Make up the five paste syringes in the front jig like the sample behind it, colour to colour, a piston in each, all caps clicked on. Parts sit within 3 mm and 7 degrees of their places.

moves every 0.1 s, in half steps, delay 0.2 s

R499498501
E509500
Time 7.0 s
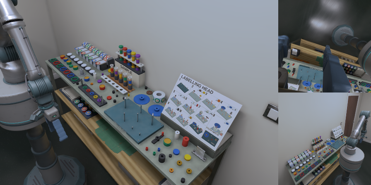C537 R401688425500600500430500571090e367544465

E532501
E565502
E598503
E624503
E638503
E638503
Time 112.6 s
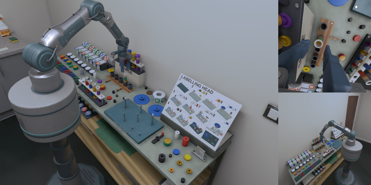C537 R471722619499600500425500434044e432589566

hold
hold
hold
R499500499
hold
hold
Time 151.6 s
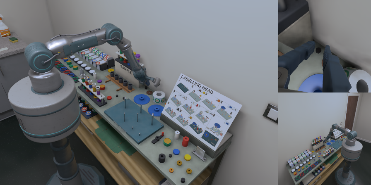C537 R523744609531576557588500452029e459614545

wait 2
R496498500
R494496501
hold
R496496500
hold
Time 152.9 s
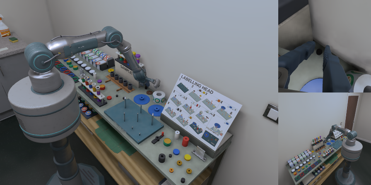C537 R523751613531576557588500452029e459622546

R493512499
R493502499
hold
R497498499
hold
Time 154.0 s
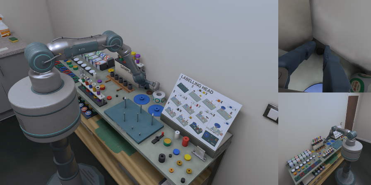C537 R523754613531576557588500452020e459626547

R493468495
R489440488498500501500
R478420476497502504500
R466414466497504506500
R453416460494512515500
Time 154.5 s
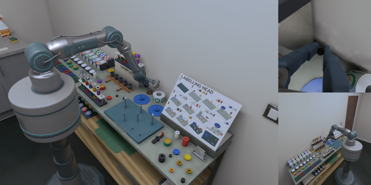C537 R520742609531577556587501451020e459614546

R439420459491522521500
R422424460488536526500
R406426460485548531500
R395430463484556530500
R388438463483562528500
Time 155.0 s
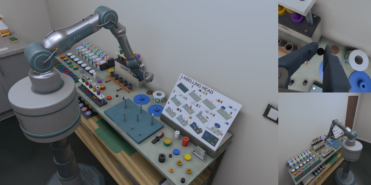C537 R504723599528586542571511430020e450584545

R390452468483560520500
R400464475484554512500
R405472478486552507500
R400474478486554504500
R393474476488556499500
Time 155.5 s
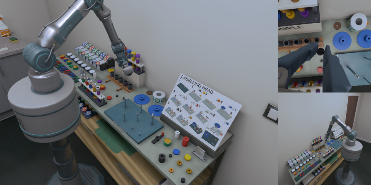C537 R479710593528595516524509403020e431565550

R386474477487558494500
R375476478486560486500
R362480480486558477500
R358488480488550470500
R359498479491538467500
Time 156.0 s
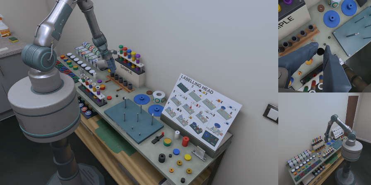C537 R448704588538592489472500404020e407559560

R364512479492522467500
R375522480493508470500
R402532483491496482500
R432534486490490494500
R469522491
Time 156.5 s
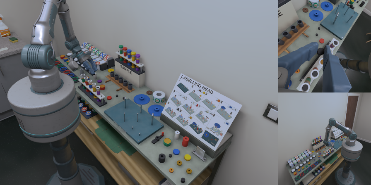C537 R413709583559577474457502410020e376567574

hold
hold
hold
hold
R497498499500498500500
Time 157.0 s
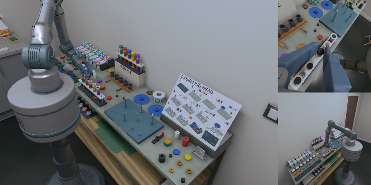C537 R411711583559577474459501409020e373570576

R501498497
hold
hold
hold
R498520496
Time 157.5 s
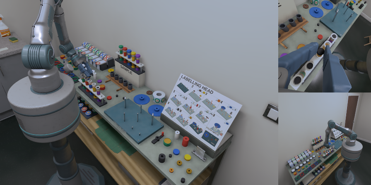C537 R411711583559577475460501408020e373570576

R498540494
R498542496
R499530498
R500518496
R500508496
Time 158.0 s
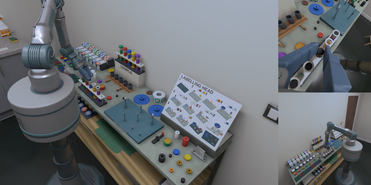C537 R410720583559576474460500408020e372578580

hold
hold
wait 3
R502498495
hold
hold
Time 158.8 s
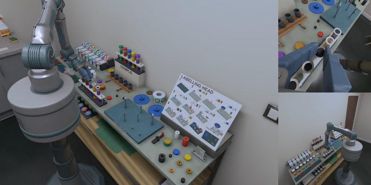C537 R411721583559577475460501408020e372579580

hold
R499498498500500500530
hold
hold
hold
hold
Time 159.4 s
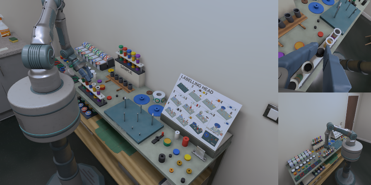C537 R411721583559577474460500408046e372579580

hold
R500482496501500502500
R499456494502496506500
R513436490506490513500
R534432484508484520500
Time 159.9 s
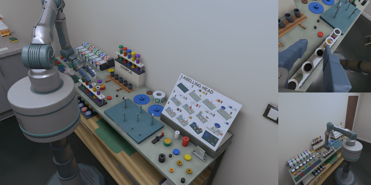C537 R411718583558577475460500408050e373574578

R565454479510476532500
R592490472511468543500
R593518469510466543500
R570528472508474535500
R547528478502478528500
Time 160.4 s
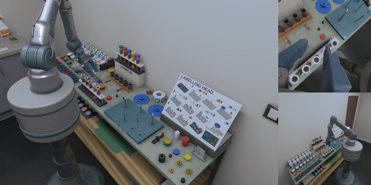C537 R429710577535593495484500401050e399557562

R542528481501480526500
R541526485502484524500
R532526489503488516500
R520522492502490510500
R512522490500492508500
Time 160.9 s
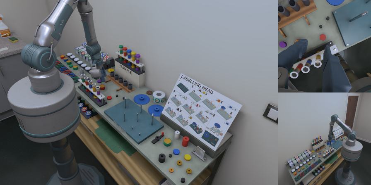C537 R440717573514599500499500400050e419561555

R512522492500494508500
R514522493500494508500
R514522493499492510500
R514522493497492512500
R511534491497494512500
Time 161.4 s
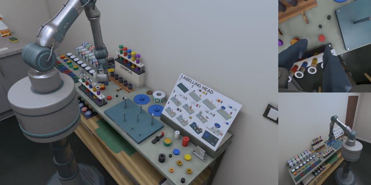C537 R444723572507600502506501400050e427567555

R506572497499494510500
R500602498
R498592498
R498564498
R498528498
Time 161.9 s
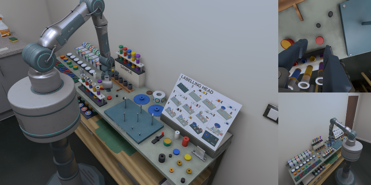C537 R446743571500600500511500401050e436585560

R498506498
hold
hold
hold
hold
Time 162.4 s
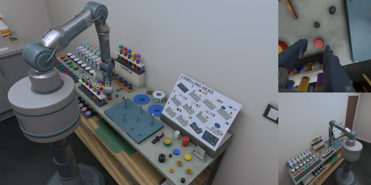C537 R446747571501600500511500401050e437589561

R498498500
R496498500
hold
R498498498
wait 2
R498510498
R498528498
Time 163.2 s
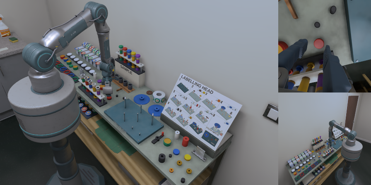C537 R446747571501600500511500401050e437589561

R498542500
R500544500
R498534500
R498520502
R498508502
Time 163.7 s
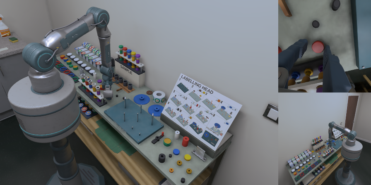C537 R446757572500600500511500401050e439598564

hold
R500498500
hold
R498498498500500500485
R498498498
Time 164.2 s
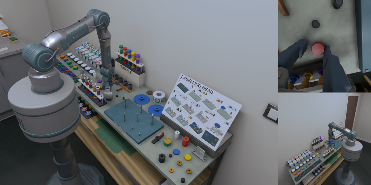C537 R446758572500600501511501401050e439600564

hold
hold
R498496498
R498476498500500500497
R498444498
R496406500500506498500
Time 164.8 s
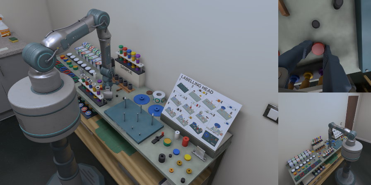C537 R446756572500600500511500401038e439598564

R490378501500514500500
R469370511500528500500
R440378522500544500500
R414396534500556502500
R395414543500562502500
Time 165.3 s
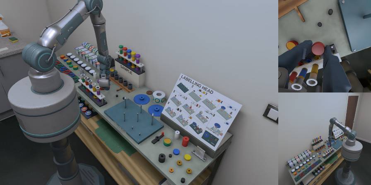C537 R438724576501600501485501401038e426570558

R384432550500566502500
R378446552499566503500
R379466552499558503500
R383482550501548502500
R411508536501534502500
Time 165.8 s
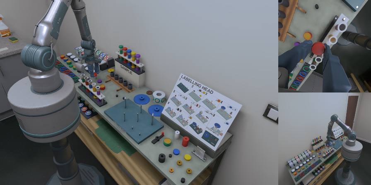C537 R410711588501600501438501421038e400556560

R448534520501522501500
R479536507500512503500
R493516502
hold
hold
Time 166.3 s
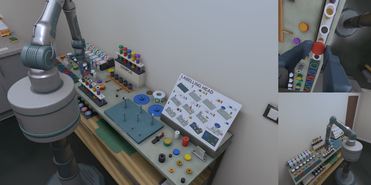C537 R397716594500600500424501435038e391561567

hold
R498516499500500500490
R498532496500500500490
R498534496500498500490
R498526496
